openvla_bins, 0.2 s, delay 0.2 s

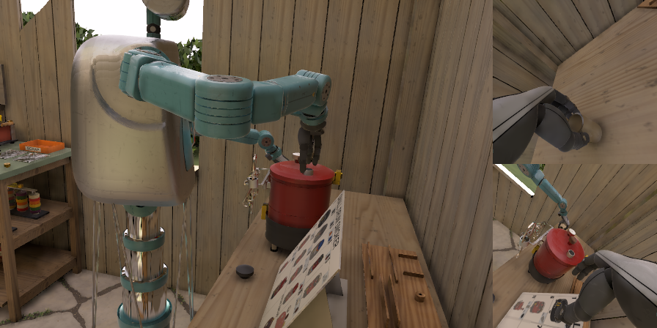R 153 -2 994, -6 96 27, 38 -23 90, 66, tips 15 6 124, 21 87 125, 4 87 125. L 171 91 1686, -6 96 28, -98 -1 -19, 33, tips 15 -23 124, 21 -71 125, 4 -71 125. Base. Camera 1401, 6 -96 -27

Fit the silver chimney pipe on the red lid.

128 128 128 128 128 128 177 128 128 128 128 128 128 128 128 128 131 105 119 128 128 128 48 128 128 128 128 128 128 128 128 128 128 128 128
